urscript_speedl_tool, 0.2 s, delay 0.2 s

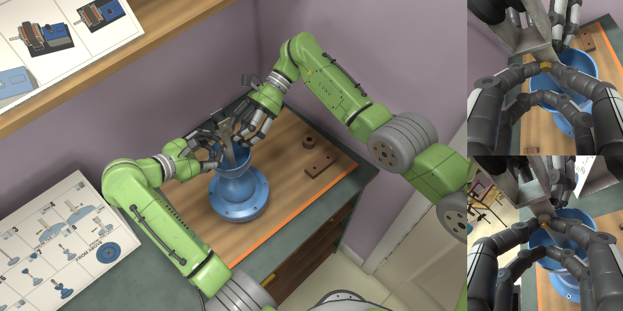R -67 630 485, -65 47 -60, -49 35 80, 7, tips 18 -12 146, 18 12 146, -18 7 144, -18 -5 144. L -124 629 464, 58 51 64, 47 43 -77, 6, tips 19 11 146, 18 -11 146, -18 -6 145, -18 3 145. Base. Camera 1786, -10 82 57, 99 12 0

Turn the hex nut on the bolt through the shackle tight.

speedl(in_tool([-0.004, 0.001, 0.000, 0.02, 0.02, 0.02]), a=5) # right
rq_move(255) # right
set_thumb([-0.001, -0.004, 0.000]) # right
set_index([0.000, 0.003, 0.001]) # right
set_middle([0.000, -0.001, 0.000]) # right
set_ring([0.000, 0.001, 0.000]) # right
speedl(in_tool([0.003, 0.000, 0.002, -0.01, 0.02, 0.05]), a=5) # left
rq_move(255) # left
set_thumb([0.000, 0.000, 0.000]) # left
set_index([0.000, 0.000, 0.000]) # left
set_middle([0.000, 0.000, 0.000]) # left
set_ring([0.000, 0.000, 0.000]) # left
set_base([0.000, 0.000, 0.00])
